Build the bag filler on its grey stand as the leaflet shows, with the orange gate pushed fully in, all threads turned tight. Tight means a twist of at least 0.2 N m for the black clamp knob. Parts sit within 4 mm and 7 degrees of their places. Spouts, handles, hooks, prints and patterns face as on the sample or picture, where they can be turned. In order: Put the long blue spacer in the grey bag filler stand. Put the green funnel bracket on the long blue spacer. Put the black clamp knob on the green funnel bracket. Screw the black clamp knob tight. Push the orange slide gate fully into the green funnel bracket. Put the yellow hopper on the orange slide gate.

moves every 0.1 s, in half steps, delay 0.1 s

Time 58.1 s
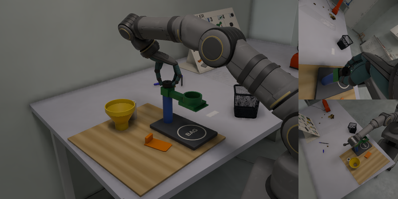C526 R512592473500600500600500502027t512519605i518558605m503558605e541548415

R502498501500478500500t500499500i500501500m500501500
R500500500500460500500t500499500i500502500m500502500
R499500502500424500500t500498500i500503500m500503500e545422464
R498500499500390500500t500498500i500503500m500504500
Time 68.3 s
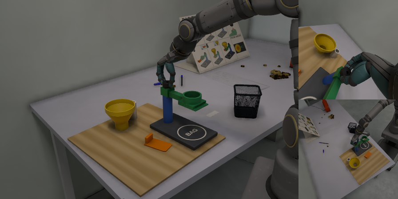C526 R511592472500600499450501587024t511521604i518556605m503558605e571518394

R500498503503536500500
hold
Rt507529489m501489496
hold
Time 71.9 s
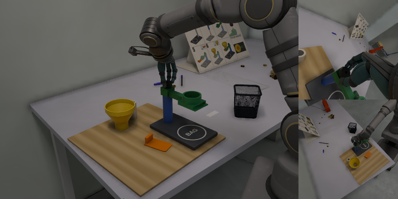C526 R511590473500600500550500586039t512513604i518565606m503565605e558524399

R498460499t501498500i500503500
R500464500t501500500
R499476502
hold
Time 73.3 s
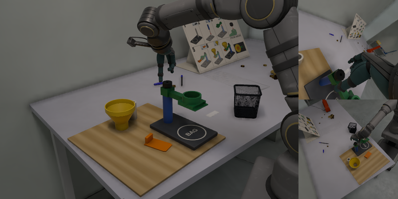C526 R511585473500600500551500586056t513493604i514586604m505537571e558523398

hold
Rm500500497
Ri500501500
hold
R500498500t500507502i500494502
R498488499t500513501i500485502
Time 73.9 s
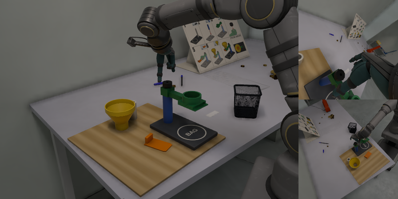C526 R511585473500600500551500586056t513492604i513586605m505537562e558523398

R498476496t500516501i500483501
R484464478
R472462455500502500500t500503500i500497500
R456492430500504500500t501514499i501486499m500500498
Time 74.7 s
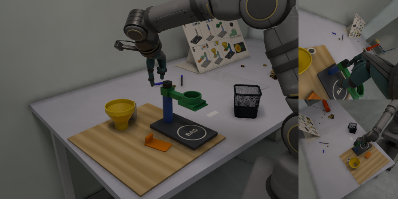C526 R500590456500600500554500584033t513508605i513570605m505537562e555523394

R459626435500504500500e461526515
R468632450
R477634462499502502500
R486616476
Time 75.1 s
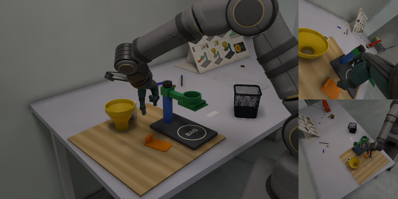C526 R495608449500600500555499583034t513508605i513571605m505537562e548527397

R493592487
R499562494
R500538497
R500518500
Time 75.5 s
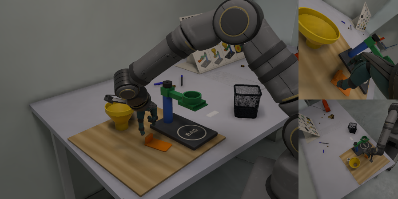C526 R495621447500600500555500583034t513508605i513571605m505537562e544531399

R500508500
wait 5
R502498501
hold
hold
hold
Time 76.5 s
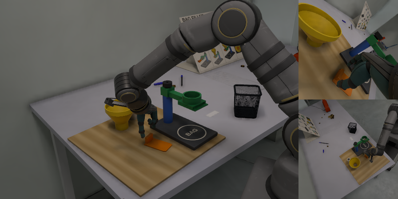C526 R495621447500600500555500583034t513508605i513571605m505537562e544531399

R502512501t500505500i499494500
R502526501
R502536501t500505500i500495500
R500538500t500504500i500495500
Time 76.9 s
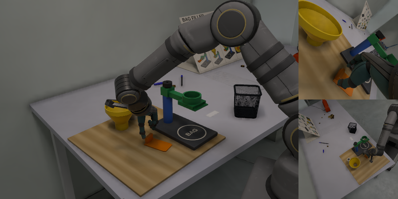C526 R495625447500600500555500583026t513512605i512565605m505537562e543533400

R500528500t500504500i500495500
Rt500504500i500495500
Rt500504500i500495500
Rt500504500i500495500
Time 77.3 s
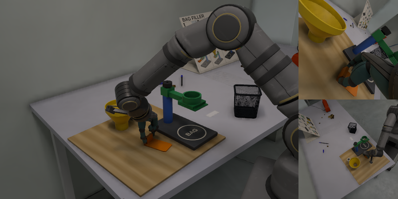C526 R495627447500600500555500583020t513516605i512560605m505537562e541534400

Rt500500499i500499500
Rt500506499i501494499m500500499
Rt501512497i502488497m500500497
Rt501517497i502484496
R500500503m500500497
Rt501517496i502484495m500500497
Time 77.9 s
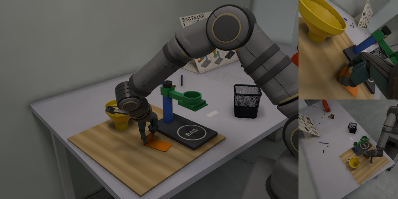C526 R495628447500600500555500583017t513518604i513559605m505537558e541534400

hold
Rm500500497e510506520
R500500500i502484496e519512538
Re526516551
Rm500500498e528520555
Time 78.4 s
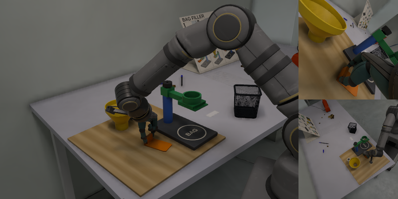C526 R495628447500600500555500583017t513518604i513559605m505537556e544535405

Re530524556
Re530528556
R500490500m500501498
R500474500e524504521
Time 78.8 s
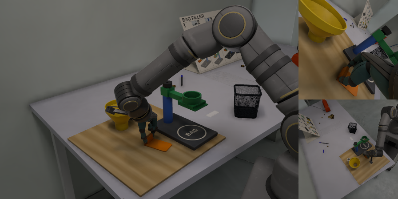C526 R495628447500600500555500583017t513518604i513559605m505537554e548539413

R502444497500496500500
R505416491500488500500
R512402479500476500500
R517404468500464500500
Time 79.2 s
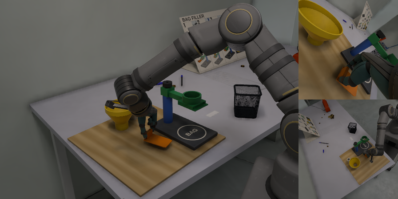C526 R495617446500600500551500586018t513518604i513559605m505538552e553534411

R521424460500454497500
R522446456500450497500e560442443
R523466454500448497500e558448441
R523474454498448499500
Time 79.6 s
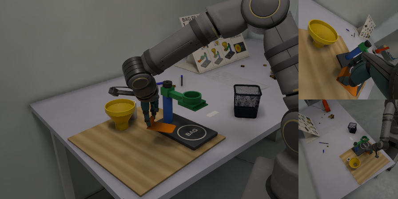C526 R498607439500600500528500596018t513518604i513559605m505538552e562524402

R524478453498448499500
R524480453498448499500
R524480456500448500500
R526482457500448497500
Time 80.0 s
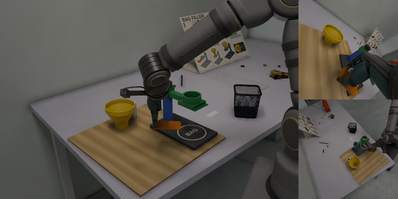C526 R502604432500600500500500600018t513518604i513559605m505538552e570517388

R526484460500448497500
R525484464500448497500
R526480470500448500500
R524476473502446501500
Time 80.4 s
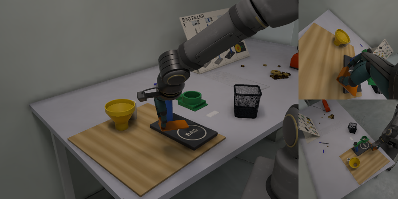C526 R506602426502600499476501597018t513518604i513559605m505538552e572515364

R526474477502446501500
R527476478502446501500t502516496
R529478482502446501500
R531480486500448500500
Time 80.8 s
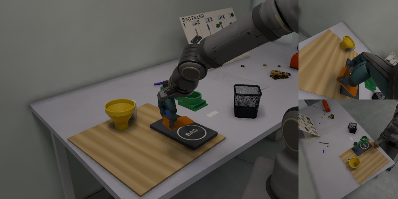C526 R510598422501600501450500586018t513518604i513559605m505538552e580516356

R531482489500448500500
R533482490498448499500
R533482490501446498500
R535482491501446498500
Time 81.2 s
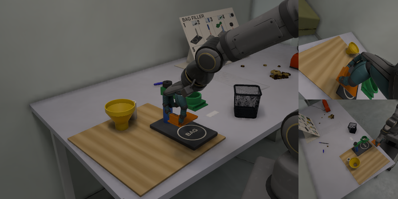C526 R515595420501600501428500569018t513518604i513559605m505538552e591517357

R535482494501446498500
R535480497500446500500
R536482500498446499500
R536480503500446500500
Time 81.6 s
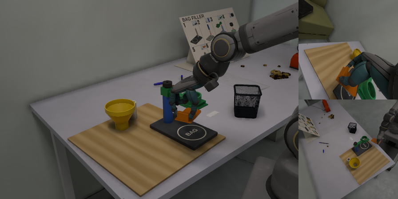C526 R521592419500600502410499543018t513518604i513559605m505538552e601519361

R536482505501448498500e539512525
R538480509501448498500e532512525
R540480513501448498500
R541480516500446500500
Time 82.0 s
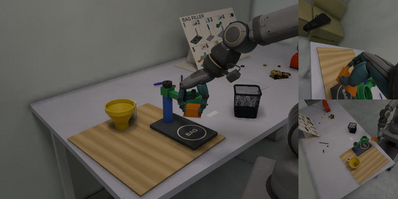C526 R526589420500600503402500520018t513518604i513559605m505538552e607521365

R541480519500446500500
R543480523500446500500
R543482526501448498500
R545482527501448498500
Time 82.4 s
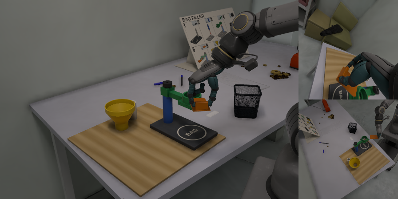C526 R533586423499600503401499488018t513518604i513559605m505538552e610522371

R545482527501448498500
R544480529500448500500
R544484529500448500500
R542492527500448500500
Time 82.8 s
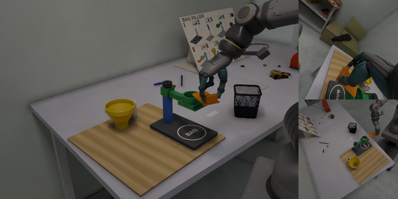C526 R540583426498600503407500464018t513518604i513559605m505538552e609522377

R542516527501448498500
R539542525501452498500
R531560519501462498500
R519566512
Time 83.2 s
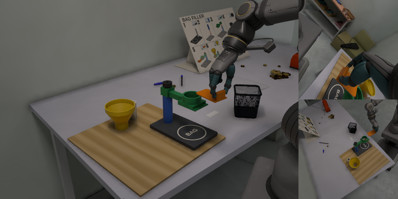C526 R547587431498600503421500438018t513518604i513559605m505538552e607522384

R509552507500488500500
R503536502
hold
hold
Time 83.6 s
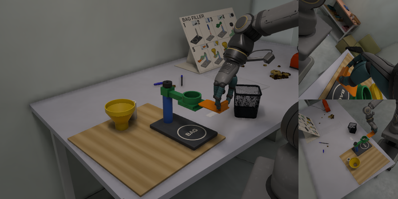C526 R548594431497600503425500434018t513518604i513559605m505538552e607523388

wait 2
R499500502
hold
R498502503
R494506505498500499500
